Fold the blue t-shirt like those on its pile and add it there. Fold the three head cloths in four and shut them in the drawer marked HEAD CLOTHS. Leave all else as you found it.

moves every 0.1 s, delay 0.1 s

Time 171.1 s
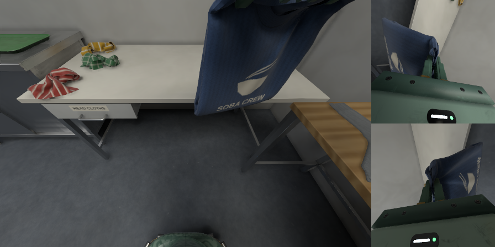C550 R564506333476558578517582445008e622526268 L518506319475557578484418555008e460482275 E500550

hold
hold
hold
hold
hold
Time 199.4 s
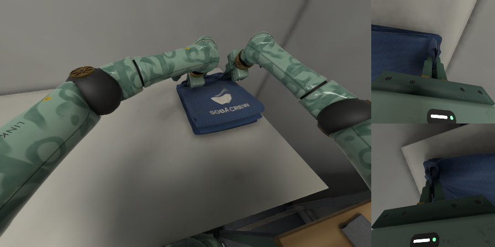C550 R546579393482577561522564426011e588552296 L500579379481577561478436574008e452538302 E500550

R498499505501500501500 L498500505501500500500
R496500510502500501500 L497500510502500500500
R495500514503500501500 L495501514502500500500
R495500516503500501500 L495501516502500500500
R495500516503500501500 L495501516503500501500
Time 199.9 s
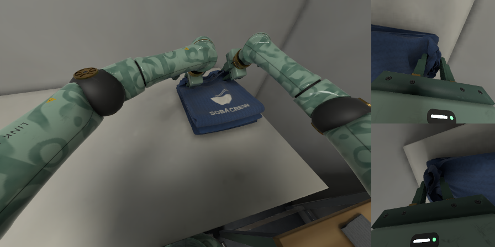C550 R545580398481575563522566428032e582552298 L498580384481575563478434572032e455539302 E500550

R495500516 L495500515
R495500516502500500500 L495500515502500500500
R494499515503500500500 L495499515502500500500
R495498513503501501500 L496498514503500501500
R498493508503501501500 L498492508503500501500
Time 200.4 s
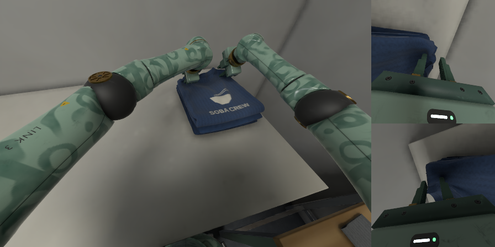C550 R542580407480573566521569431032e572549302 L496580393480573565479432570032e464540299 E500550

R500486501 L500486501503500500500
R500481497502500500500 L500482498502500500500
R501481496502500500500 L501482496502500501500
R502482495502500501500 L501482495
R503483495 L501482494501500500500
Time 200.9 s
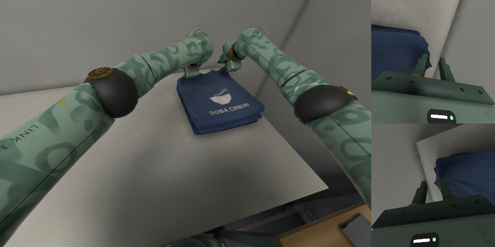C550 R542573407480570569520572433032e575547301 L496573393479570568480428567032e461536300 E500550

R504483494501500500500 L501483493501500500500
R504484493 L500484491
R506485491501500500500 L500485490501500500500e486490503
R506486490 L499486489
R507486490 L499487488501500501500
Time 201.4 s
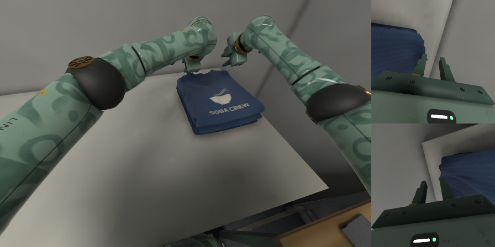C550 R544564403480568570520573435032e581546300 L496564389479569570480427566032e454531302 E500550

R507487490501500501500e516495495 L498487487
R508488489 L498488486
R509489488 L498489485500500500500
R510490488 L498490485501500500500
R509491488501499500500 L498491485
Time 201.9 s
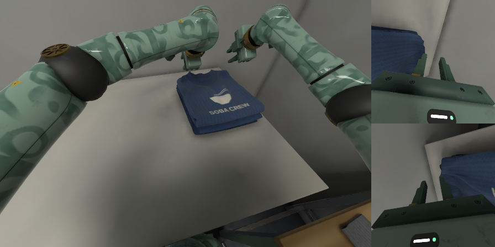C550 R549558398479567571519574435032e590544297 L495558382479568571481426565032e447528303 E500550

R508493490 L498492487
R507494492 L499494490
R504496495 L499497494
hold
L500499499
